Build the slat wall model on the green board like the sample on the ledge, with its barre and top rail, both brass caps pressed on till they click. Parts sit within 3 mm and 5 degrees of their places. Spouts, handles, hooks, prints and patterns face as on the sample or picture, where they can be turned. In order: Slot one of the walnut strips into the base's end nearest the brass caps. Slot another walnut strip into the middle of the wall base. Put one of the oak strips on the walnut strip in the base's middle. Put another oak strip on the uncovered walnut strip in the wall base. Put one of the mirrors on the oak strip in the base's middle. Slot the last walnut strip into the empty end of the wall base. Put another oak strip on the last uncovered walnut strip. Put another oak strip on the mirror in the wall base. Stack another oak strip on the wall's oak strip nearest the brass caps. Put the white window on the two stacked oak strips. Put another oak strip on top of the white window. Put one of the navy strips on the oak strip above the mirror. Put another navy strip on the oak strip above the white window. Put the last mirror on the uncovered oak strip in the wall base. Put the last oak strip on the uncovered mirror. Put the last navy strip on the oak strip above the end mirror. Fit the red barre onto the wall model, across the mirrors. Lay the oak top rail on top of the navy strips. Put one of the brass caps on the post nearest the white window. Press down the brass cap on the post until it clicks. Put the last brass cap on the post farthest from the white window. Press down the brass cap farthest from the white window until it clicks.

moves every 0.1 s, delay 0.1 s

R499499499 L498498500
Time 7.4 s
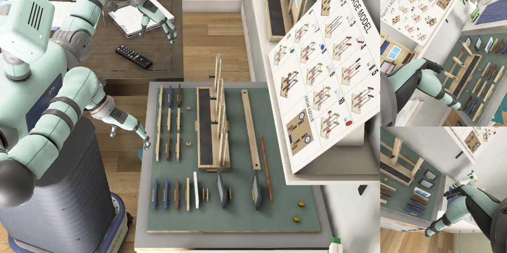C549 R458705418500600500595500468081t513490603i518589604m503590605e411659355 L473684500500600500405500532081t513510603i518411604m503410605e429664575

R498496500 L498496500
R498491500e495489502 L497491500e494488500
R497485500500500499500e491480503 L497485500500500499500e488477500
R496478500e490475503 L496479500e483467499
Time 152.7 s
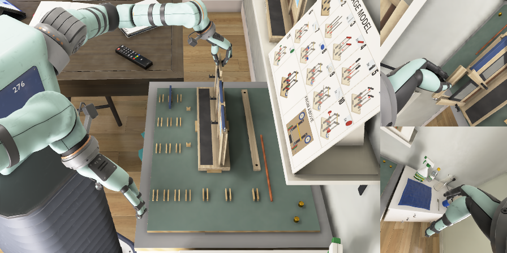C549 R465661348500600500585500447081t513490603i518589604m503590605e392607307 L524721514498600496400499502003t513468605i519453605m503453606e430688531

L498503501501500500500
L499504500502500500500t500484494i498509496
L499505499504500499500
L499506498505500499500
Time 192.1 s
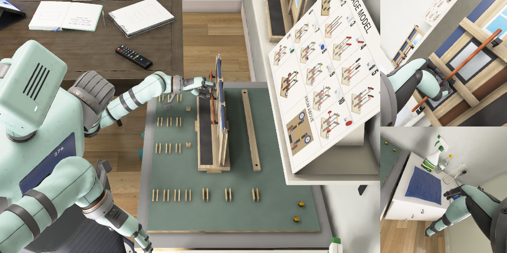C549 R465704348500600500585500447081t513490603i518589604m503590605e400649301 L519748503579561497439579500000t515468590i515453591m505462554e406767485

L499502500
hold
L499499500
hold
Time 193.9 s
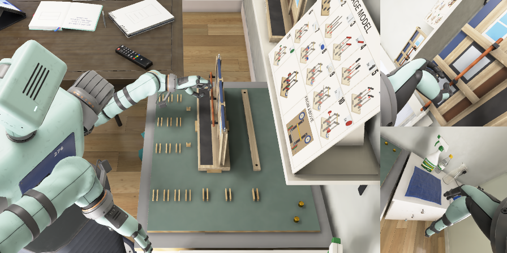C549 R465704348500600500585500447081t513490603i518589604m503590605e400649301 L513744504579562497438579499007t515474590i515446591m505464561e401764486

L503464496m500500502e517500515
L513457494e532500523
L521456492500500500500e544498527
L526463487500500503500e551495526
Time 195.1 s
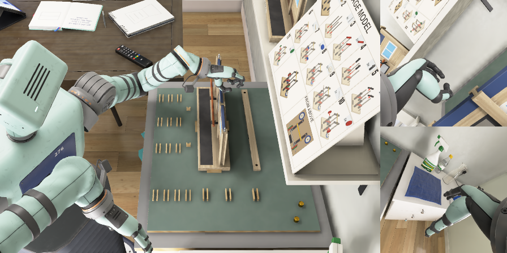C549 R465704348500600500585500447081t513490603i518589604m503590605e400649300 L536720477544590498410544501008t515475590i515446591m505464562e455741516

L514499466501500518500e543452505
L513500467501500518500e540450500
L512502468500500518500
L511503471499500518500
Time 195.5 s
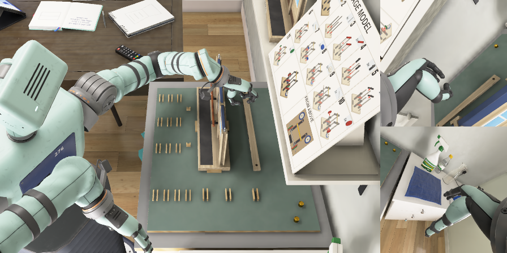C549 R465704348500600500585500447081t513490603i518589604m503590605e400649301 L541721463518598500402518501008t515475590i515446591m505464562e473718516

L509504477499500516500
L505503486499500511500
L502500494499500505500
L499498498499500502500
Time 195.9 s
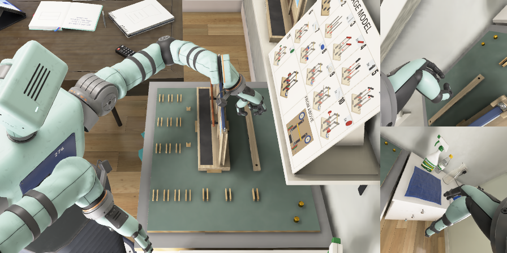C549 R465704348500600500585500447081t513490603i518589604m503590605e400649301 L544723456501600501400501500008t515475590i515446591m505464562e480705513

L498499499
hold
hold
Lt500501507i502505502m499507500
Lt500492506i503512493
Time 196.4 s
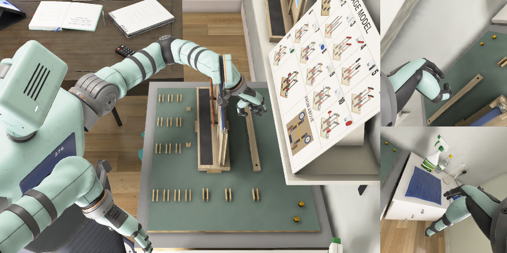C549 R465704348500600500585500447081t513490603i518589604m503590605e400649301 L544724456500600500400500500008t515475590i515446591m505464562e480705513

Lt500492506i503513492m499506501
Lt500494504i501512491
Lt499499504i499510490m500501501
Lt499502504i499509489
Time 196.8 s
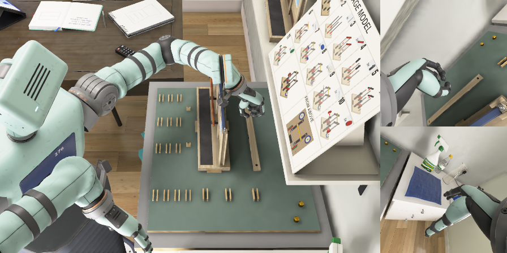C549 R465704348500600500585500447081t513490603i518589604m503590605e400649301 L544724456500600500400500500000t515469598i518461584m504471564e480705513

Lt499503503i499508488
Lt499503502i499506488
Lt499503502i499504490
hold
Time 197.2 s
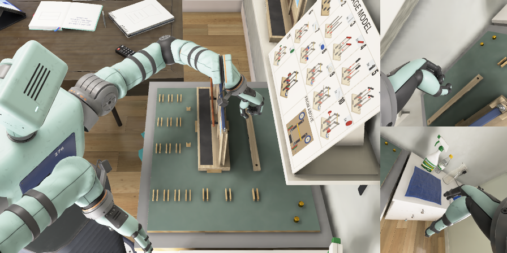C549 R465704348500600500585500447081t513490603i518589604m503590605e400649301 L544724456500600500400500500000t513472602i517470569m505471564e480705513

Lt500502502i500501497
Lt500502502
hold
R498495500 L499499500
R498491500e499493502 Lt500501500e500499499
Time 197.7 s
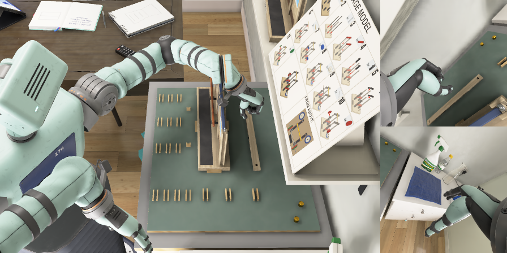C549 R465704348500600500585500447081t513490603i518589604m503590605e400649301 L544724456500600500400500500000t513475604i516472564m505471564e480705513

R498487500e497488503 L498499500e499497499
R497483501e497484503 Le498495499
R497482500e497483503 Le497496498
R498481499500500499500e496481504 Le497495498
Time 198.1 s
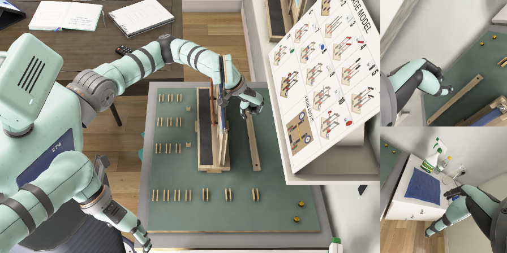C549 R465697348500600500585500447081t513490603i518589604m503590605e398642302 L544724456500600500400500500000t513476604i516472564m505471564e478703513

R499483499e497482504 Le497496497
R500483499500500500500e498483504 L499499499e497496497
R500485499e498485503 Le497496497
R499488499e499489502 L499498500e498498498
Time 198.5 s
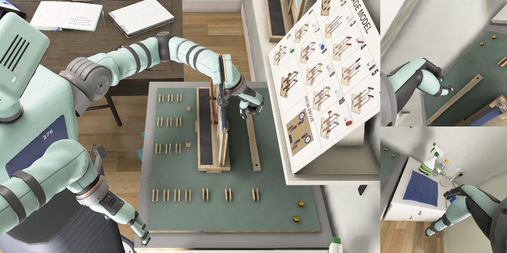C549 R465690348500600500585500447081t513490603i518589604m503590605e396634304 L544724456500600500400500500000t513476604i516472564m505471564e476701513

R499491499e499492502 L498497500e498498498
R499496499
hold
hold
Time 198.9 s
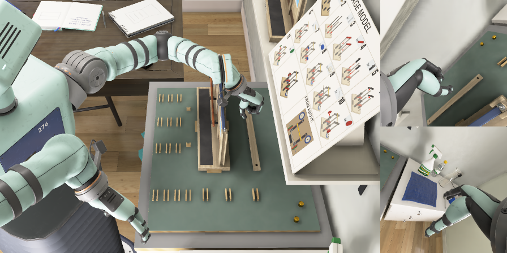C549 R465688348500600500585500447081t513490603i518589604m503590605e396632304 L544724456500600500400500500000t513476604i516472564m505471564e476701512

R499498500500500500500
R498498500
hold
Le500483505
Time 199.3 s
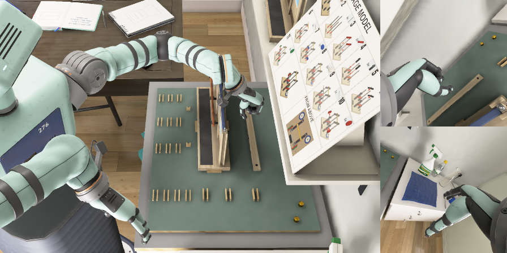C549 R465688348500600500585500447081t513490603i518589604m503590605e396632304 L544724456500600500400500500000t513476604i516472564m505471564e476701512

L499497499e499460511
Le500448508
Le500447503
Le499452499
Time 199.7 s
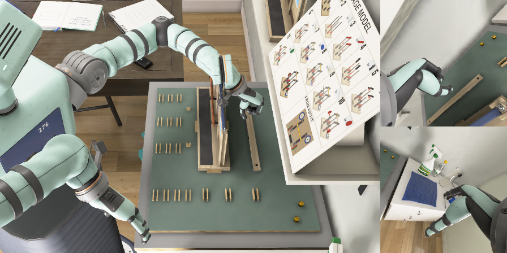C549 R465687348500600500585500447081t513490603i518589604m503590605e396631304 L544724456500600501400500500000t513476604i516472564m505471564e475680516

Le499461496
Le499472496
Le500481496
Le501484495
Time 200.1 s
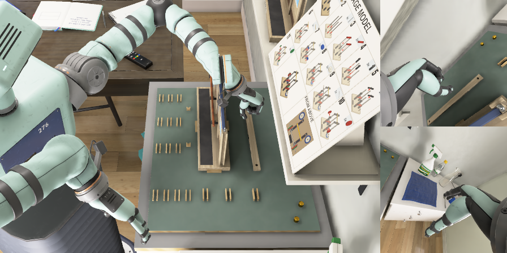C549 R465687348500600500585500447081t513490603i518589604m503590605e396631304 L544723456500600500400500500000t513476604i516472564m505471564e475666514

hold
Le501493497
hold
Le501495498
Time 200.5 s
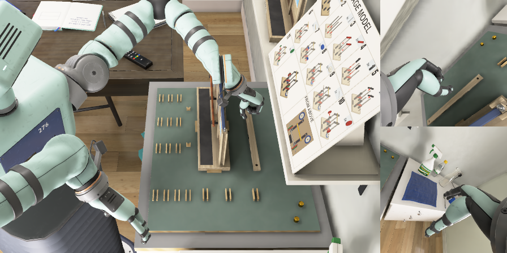C549 R465687348500600500585500447081t513490603i518589604m503590605e396632304 L544723456500600500400500500000t513476604i516472564m505471564e475662513

L498499500
Le501496498
hold
hold
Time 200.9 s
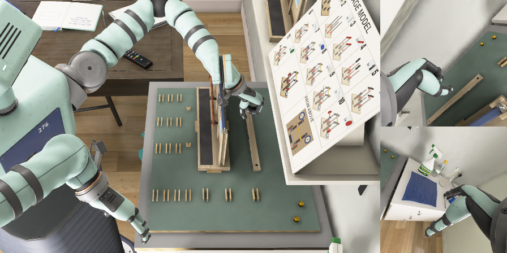C549 R465687348500600500585500447081t513490603i518589604m503590605e396632304 L544724456500600500400500500000t513476604i516472564m505471564e475660513

hold
L501505506500500501500
L503515513500500502500
L505526521500500506500
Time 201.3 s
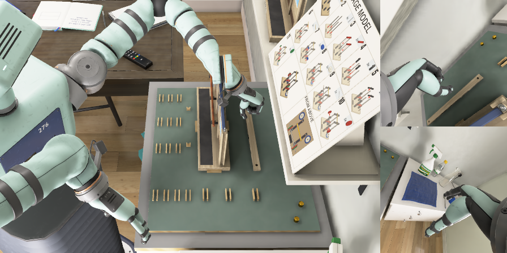C549 R465687348500600500585500447081t513490603i518589604m503590605e396632304 L544726458499600500400499500000t513476604i516472564m505471564e475660513

L507535528500500510500
L508539533500500512500
L508539533500500512500
L507540532500500512500
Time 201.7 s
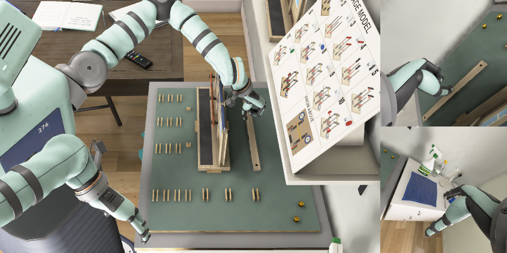C549 R465687348500600500585500447081t513490603i518589604m503590605e396632304 L548742470483599500401483500000t513476604i516472564m505471564e478665511

L506539532500500512500
L506536528500500509500
L504531522501501505500
L502519512501501502500
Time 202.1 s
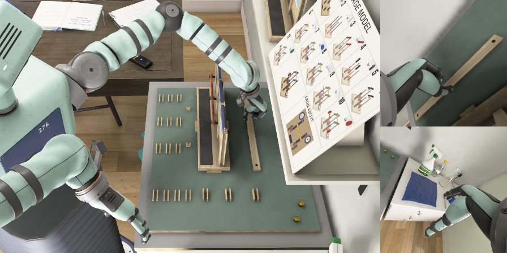C549 R465687348500600500585500447081t513490603i518589604m503590605e396632304 L551759483467594499406467500000t513476604i516472564m505471564e483675508

L500506504
hold
L498498500
hold
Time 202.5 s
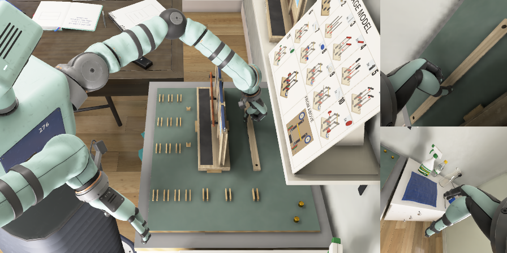C549 R465687348500600500585500447081t513490603i518589604m503590605e396632304 L551763485466594500406466501000t513476604i516472564m505471564e484676508

hold
L499506499
L498514499
L498514499
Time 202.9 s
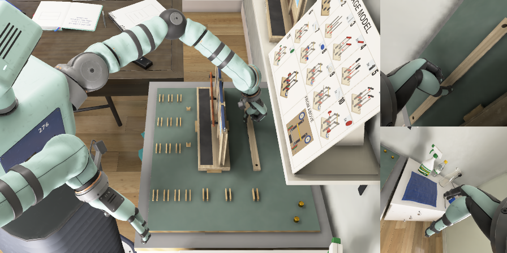C549 R465687348500600500585500447081t513490603i518589604m503590605e396632304 L551766485466594500406466501000t513476604i516472564m505471564e484678507

L499509499
L501503500
L503499500500499499500
L508497499500499498500
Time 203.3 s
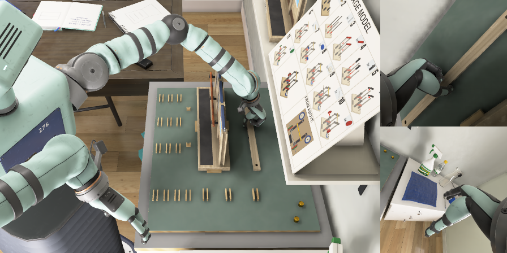C549 R465687348500600500585500447081t513490603i518589604m503590605e396632304 L552770485466594500406466501000t513476604i516472564m505471564e485681506

L512497500500500497500
L515497500500500497500t502497499
L517497500500500497500e508508489
L518497500500500496500t503498499e509508488
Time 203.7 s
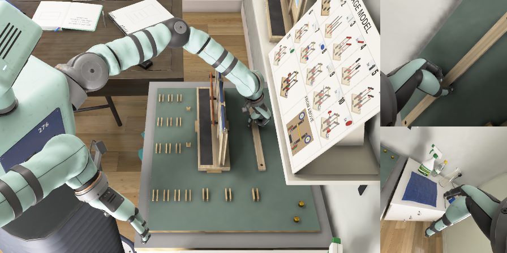C549 R465687348500600500585500447081t513490603i518589604m503590605e396632304 L558769485470595500405470500000t514476604i516472564m505471564e488684503

L517497500500500496500t503498499
L517497500500500496500t503498499
L517497500501500496500t503498499
L517497500501500496500t500500499
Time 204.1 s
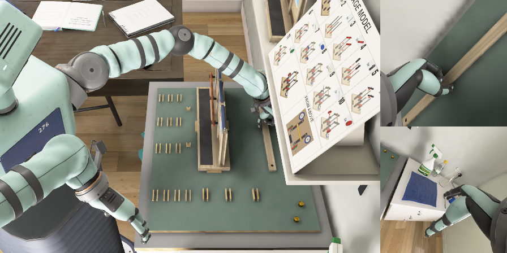C549 R465687348500600500585500447081t513490603i518589604m503590605e396632304 L566769485475597500403475500000t517474603i516472564m505471564e490688498

L515497500500500496500
L511497501t500501500
L508497501500500498500t498500501
L504492500
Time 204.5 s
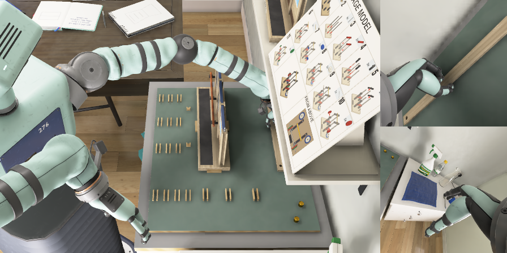C549 R465687348500600500585500447081t513490603i518589604m503590605e396632304 L573769486478598500402478500000t517474603i516472564m505471564e493691494

L500486500t501498500
L498479499t496500501
L498476499t497502501
L498482500
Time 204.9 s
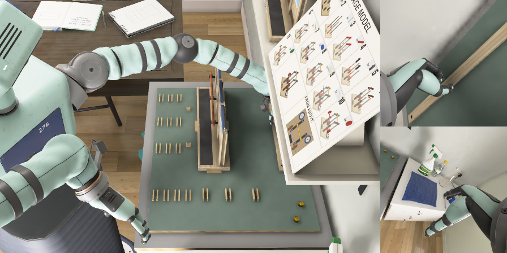C549 R465687348500600500585500447081t513490603i518589604m503590605e396632304 L574763486479598500402479500000t515474604i516472564m505471564e492687496

L498491500
hold
hold
hold
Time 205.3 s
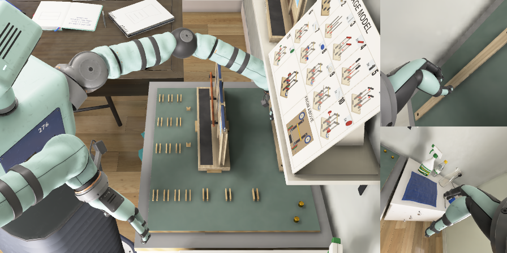C549 R465687348500600500585500447081t513490603i518589604m503590605e396632304 L574760486479598500402479500000t513476604i516472564m505471564e492686497

hold
L498497499
hold
Lt500501500i500500503
Lt499508502i501496522m500497510
Lt499520502i501477539m499483530
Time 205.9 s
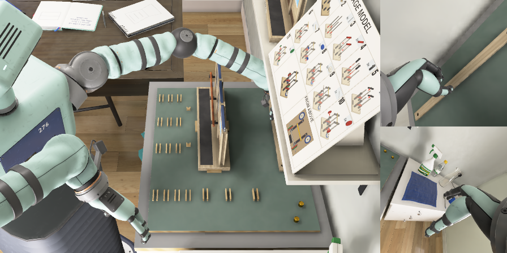C549 R465687348500600500585500447081t513490603i518589604m503590605e396632304 L574760486479598500402479500000t513476604i516472566m505471564e492686497

Lt500529500i501446536m499460539
Lt500527497i500447520m499445530
Li501461501m500455513
Li500483497
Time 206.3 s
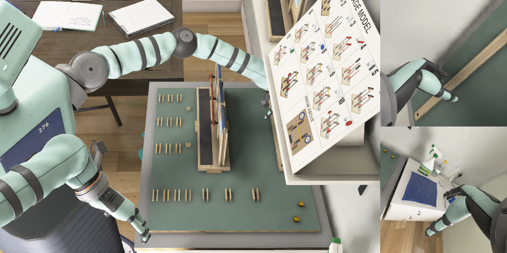C549 R465687348500600500585500447081t513490603i518589604m503590605e396632304 L574760486479598500402479500057t513502606i517428608m503437604e492686497

Lm500489499
hold
hold
Lt500498501i500501501m500501500
